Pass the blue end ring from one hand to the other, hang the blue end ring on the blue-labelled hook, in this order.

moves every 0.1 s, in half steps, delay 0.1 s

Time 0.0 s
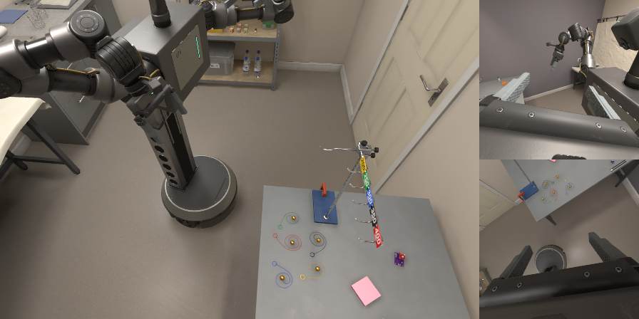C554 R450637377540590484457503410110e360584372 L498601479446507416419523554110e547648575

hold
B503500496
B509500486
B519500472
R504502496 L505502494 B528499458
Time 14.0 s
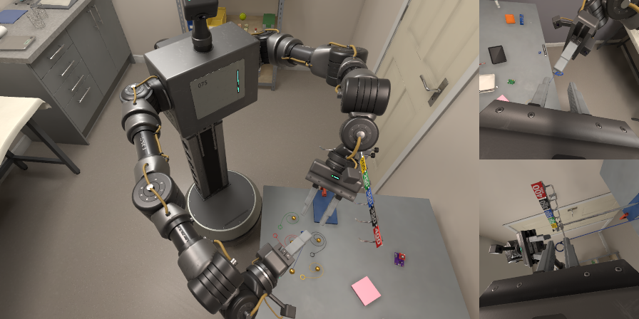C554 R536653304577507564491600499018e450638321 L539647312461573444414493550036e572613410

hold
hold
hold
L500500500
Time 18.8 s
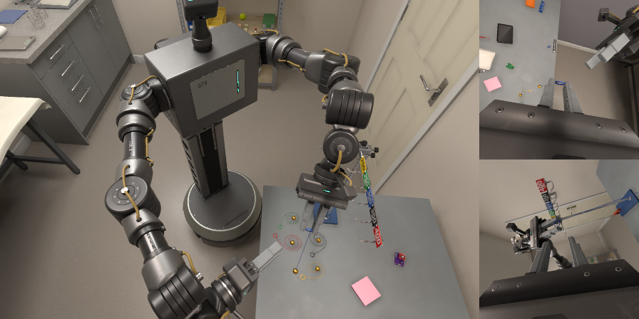C554 R518652296577507563491600499036e435636317 L537654307474577442404483522018e566616406

L523496516513464509500e499474510
L522496518512464511500e502468513
L523496519510462510500e503468514
L522496521510462510500e500470511
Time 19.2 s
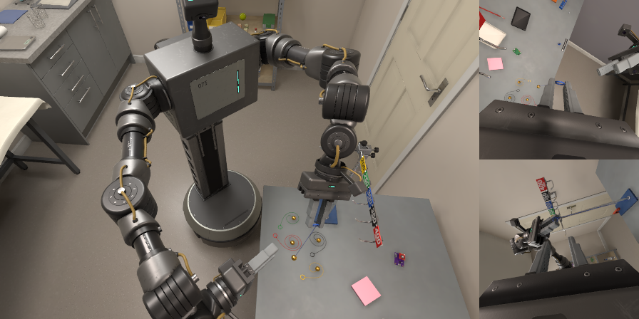C554 R516652295577507564491600499036e434635317 L542654311484581444404474491018e566612407

L522496518510462510500e496472510
L522498518509462508500e493474507
L523496516507462507500e492472509
L525496518507462507500e492474509
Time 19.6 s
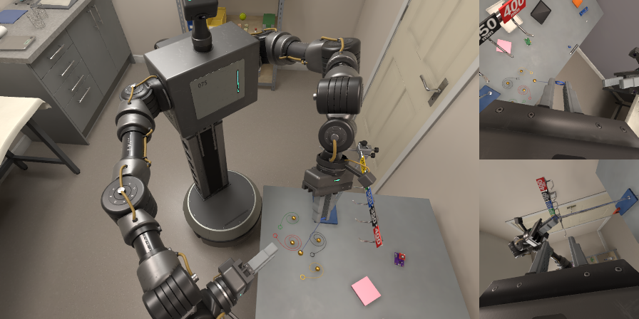C554 R516652295577507564491600499036e434635317 L546653314493584446412470464018e566606409

L523496519506462508500e493476507
L522496518506462508500e489474509
L523496516504462507500e488472510
L523496516504462507500e489480506
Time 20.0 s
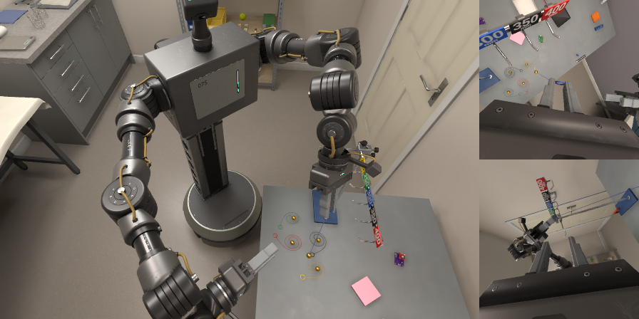C554 R516652295577507564491600499036e434635317 L551652318503586449427467440018e565601411

L522496518502460507500e490482505
R500500500 L523496516502460507500e489480506
L523496516500460506500e485478508
L520496516500462506500e485480505
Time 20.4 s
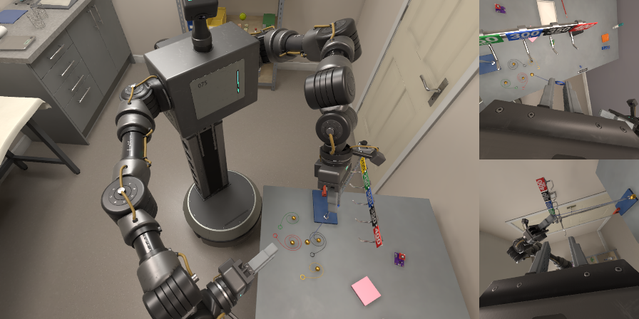C554 R516652295577507564491600499036e434635317 L555652321511587452446465424018e563597413

L519496515500462506500e480482503
L516496512499460504500e477484501
L514498511497460503500e474486498
L512498508496460504500e474488495
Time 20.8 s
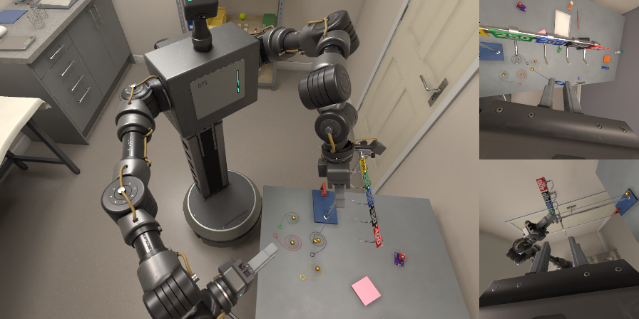C554 R516652295577507564491600499036e434635317 L560651324521588457474463411018e559593413

L513498507496462504500e474490495
L510498507496466504500e477492495
L507498504496476502500
L506498503497486500500
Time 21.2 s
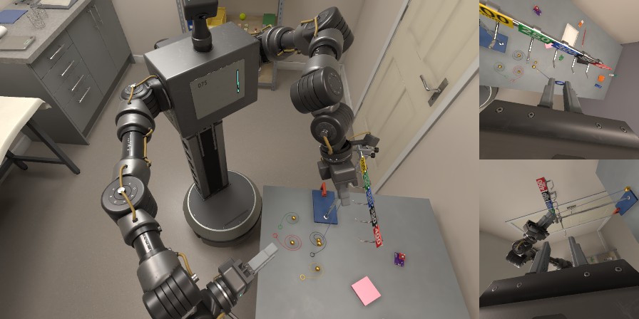C554 R516652295577507564491600499036e434635317 L562651325529588461499460408018e554591412

hold
L501500501500498500500
hold
hold
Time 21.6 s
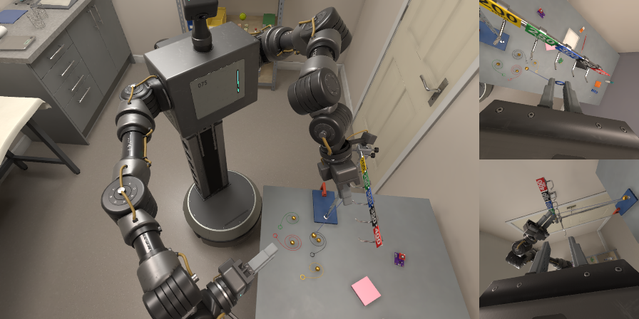C554 R516652295577507564491600499036e434635317 L563651326532587462505459409018e553591412

hold
hold
hold
hold
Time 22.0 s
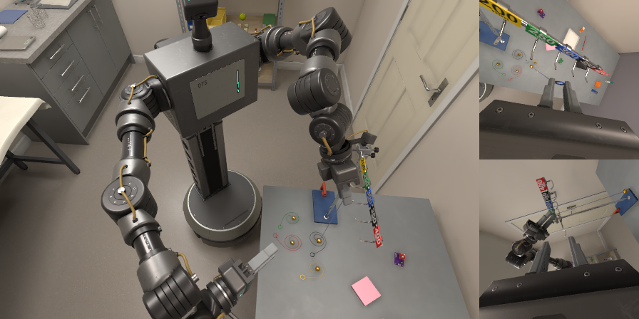C554 R516652295577507564491600499036e434635317 L563651326532587462505459409018e553591412

hold
hold
hold
hold
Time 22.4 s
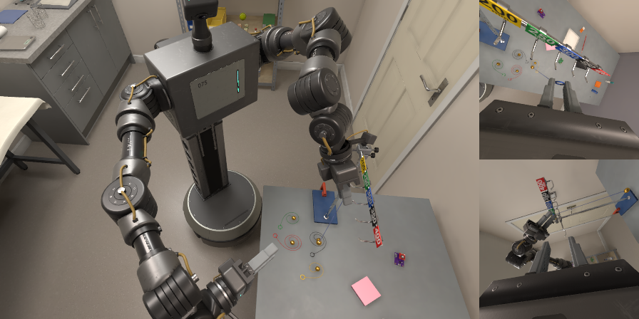C554 R516652295577507564491600499036e434635317 L563651326532587462505459409018e553591412

hold
hold
hold
hold
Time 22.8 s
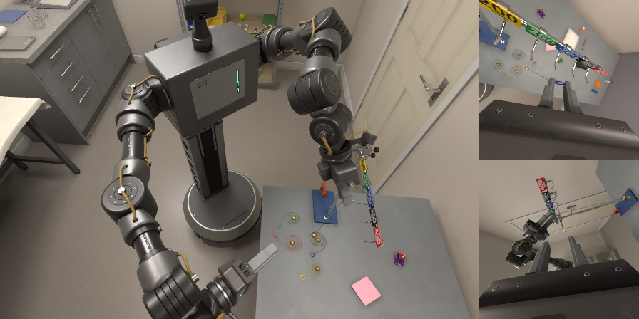C554 R516652295577507564491600499036e434635317 L563651326532587462505459409018e553591412

hold
hold
hold
hold
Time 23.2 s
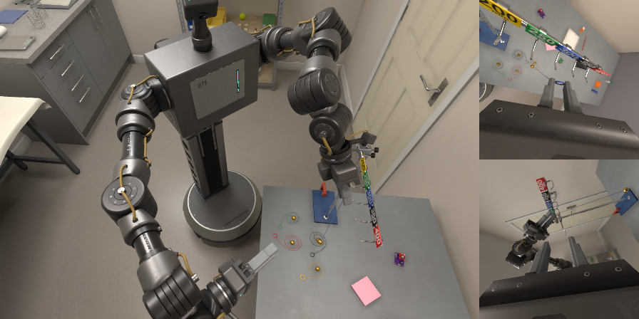C554 R516652295577507564491600499036e434635317 L563651326532587462505459409018e553591412

hold
hold
hold
hold
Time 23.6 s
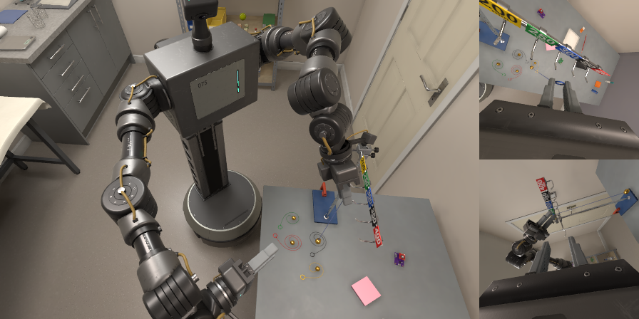C554 R516652295577507564491600499036e434635317 L563651326532587462505459409018e553591412

hold
hold
hold
hold
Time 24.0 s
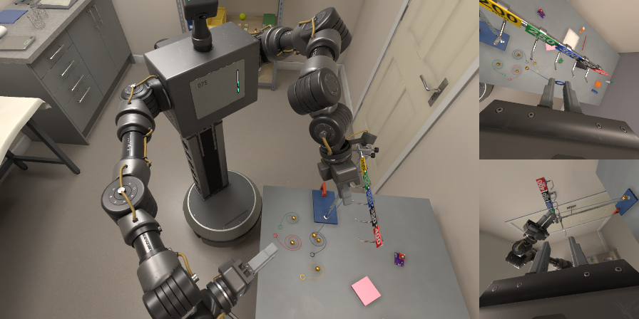C554 R516652295577507564491600499036e434635317 L563651326532587462505459409018e553591412

hold
hold
hold
hold
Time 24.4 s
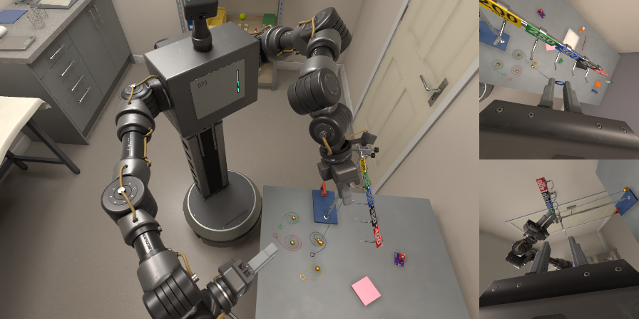C554 R516652295577507564491600499036e434635317 L563651326532587462505459409018e553591412

hold
hold
hold
hold
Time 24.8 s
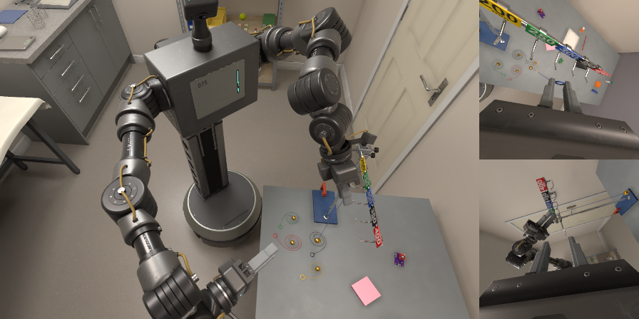C554 R516652295577507564491600499036e434635317 L563651326532587462505459409018e553591412

hold
hold
hold
hold
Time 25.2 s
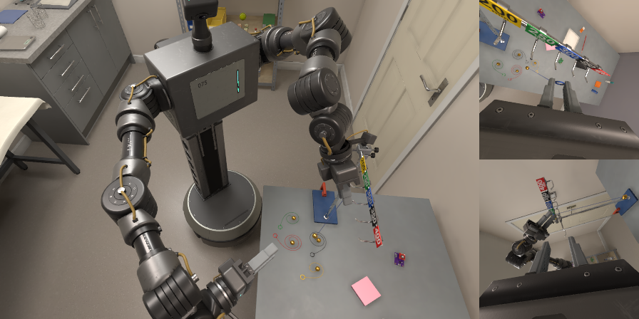C554 R516652295577507564491600499036e434635317 L563651326532587462505459409018e553591412

hold
hold
hold
hold
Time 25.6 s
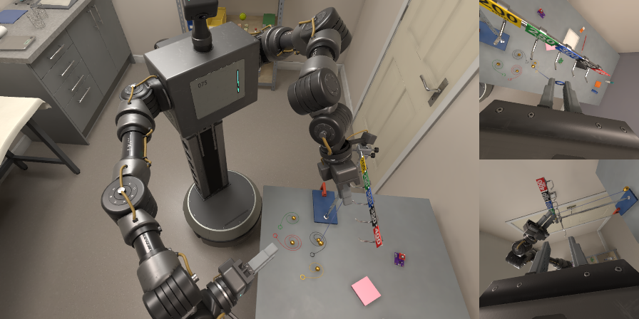C554 R516652295577507564491600499036e434635317 L563651326532587462505459409018e553591412

hold
hold
hold
L500500503
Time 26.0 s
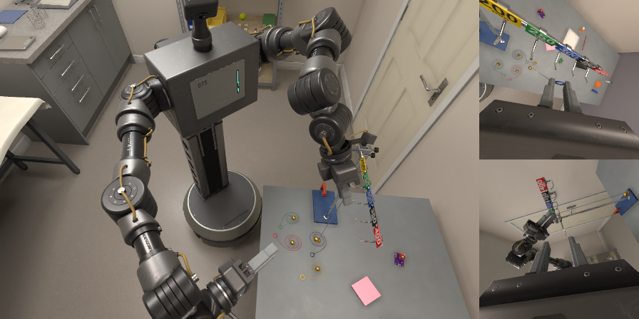C554 R516652295577507564491600499036e434635317 L563651326532587462505459409018e553591412

L504504504
L510510507
L516516507
L520520505
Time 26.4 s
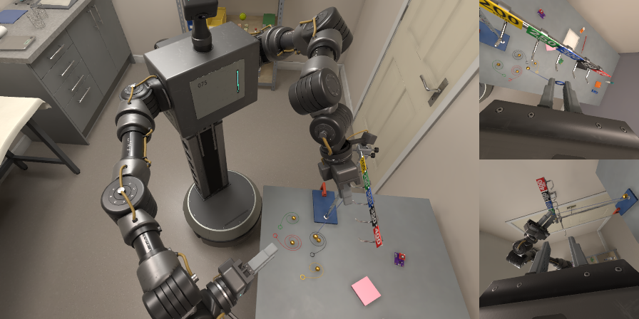C554 R515652295577507564491600499036e434635317 L564652326532587462505459409018e554591412

L521520501
L521520498
L520520497
L520520499
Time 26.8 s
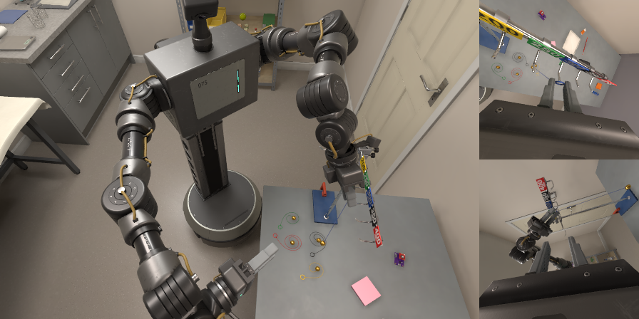C554 R516652295577507564491600499036e434635317 L568656327532587462505459409018e558593413

L520518499
L520514499
L520510499
L516506498
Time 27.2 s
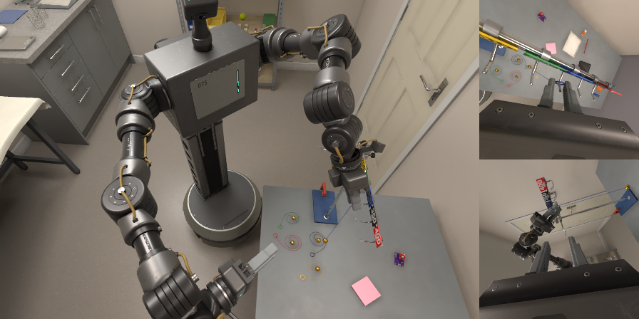C554 R516652295577507564491600499036e434635317 L572659326532587463505459409018e561596412

L510504498
L506502500
hold
hold
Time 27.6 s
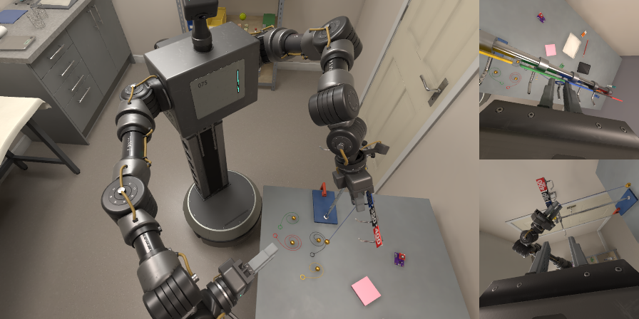C554 R516652295577507564491600499036e434635317 L575661326532587462505459409018e562597412

hold
hold
hold
hold
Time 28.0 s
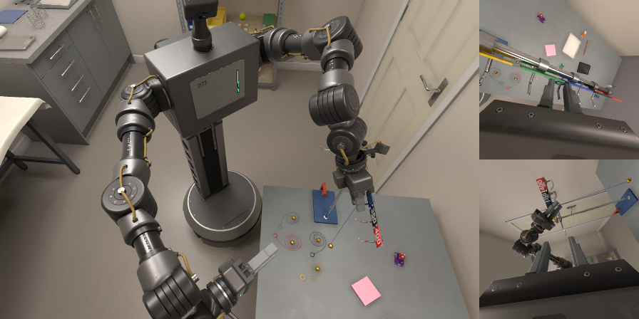C554 R516652295577507564491600499036e434635317 L575661326532587462505459409018e562597412

hold
hold
L499500501500500500515
hold
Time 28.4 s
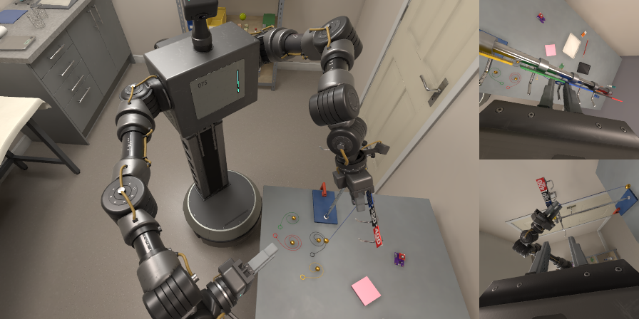C554 R516652295577507564491600499036e434635317 L575661326532587462505459409018e562597412

hold
L500500500
hold
L497498500
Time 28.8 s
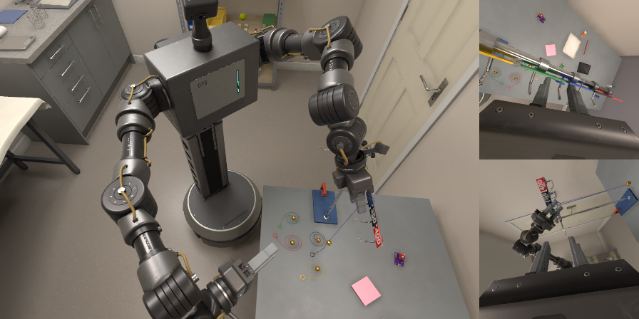C554 R516652295577507564491600499036e434635317 L575661326532587462505459409033e562597412

L492494503
L478488509
L461480513
L445472517
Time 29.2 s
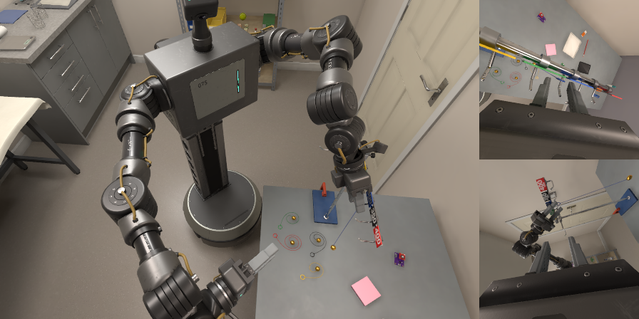C554 R516652295577507564491600499036e434635317 L573660326532587462505459409033e561596413

L434468523e472462512
L426468538e470450524
L420472551e466438534
L426480562e476444538
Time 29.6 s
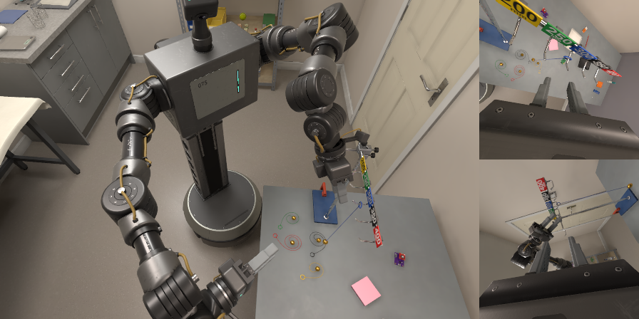C554 R516652295577507564491600499036e434635317 L560654331532587462505459409033e557588416

L436488566e488458533
L455494554e499474524
L473498538e496480519
L488502519e495486511
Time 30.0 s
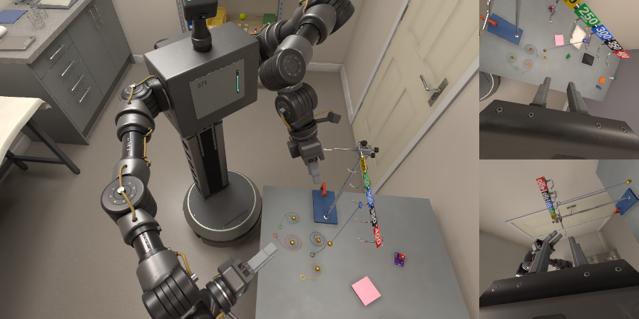C554 R515652296577507564491600499036e434635317 L546651344532587462505458409033e553579422

hold
L499500501
hold
hold
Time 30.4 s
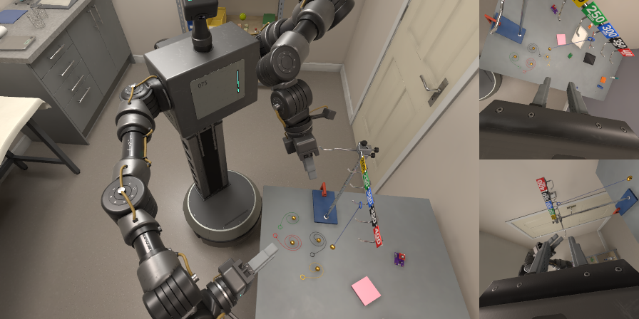C554 R516652295577507564491600499036e434635317 L545651346532587462505459409033e553577424

hold
hold
hold
hold
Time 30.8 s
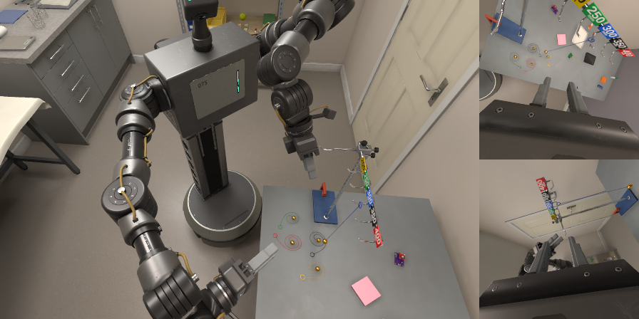C554 R516652295577507564491600499036e434635317 L545651346532587462505459409033e553577424

hold
hold
hold
hold
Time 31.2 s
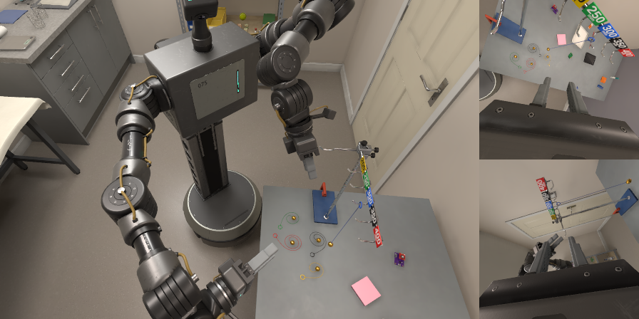C554 R516652295577507564491600499036e434635317 L545651346532587462505459409033e553577424

hold
hold
hold
hold
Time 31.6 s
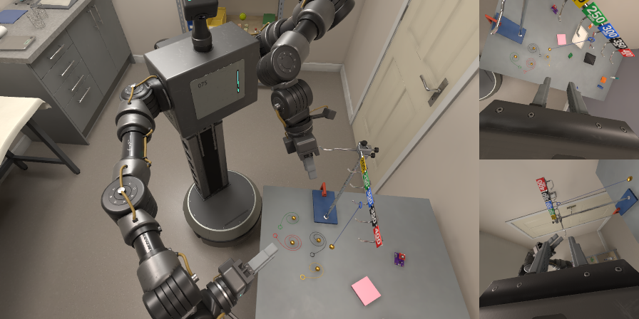C554 R516652295577507564491600499036e434635317 L545651346532587462505459409033e553577424

hold
hold
hold
hold
